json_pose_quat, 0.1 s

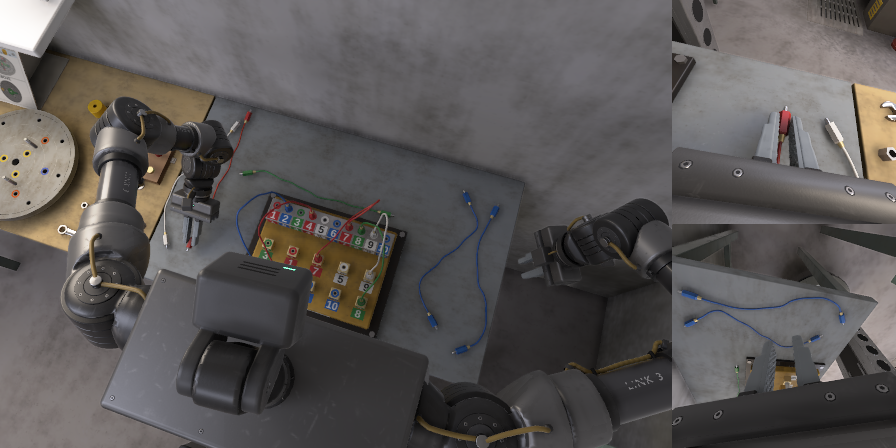R 412 -380 198, -13 28 -95, -91 -42 0, 21. L 275 409 39, -78 2 -63, 2 100 0, 13. Base. Camera 83 -101 1238, 27 13 -95, 31 -95 -4
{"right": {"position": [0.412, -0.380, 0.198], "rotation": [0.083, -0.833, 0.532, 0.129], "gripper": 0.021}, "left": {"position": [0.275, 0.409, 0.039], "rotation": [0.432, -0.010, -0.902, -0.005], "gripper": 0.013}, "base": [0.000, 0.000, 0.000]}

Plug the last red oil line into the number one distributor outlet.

{"left": {"position": [0.282, 0.402, 0.052], "rotation": [0.383, -0.038, -0.923, -0.017], "gripper": 0.000}}
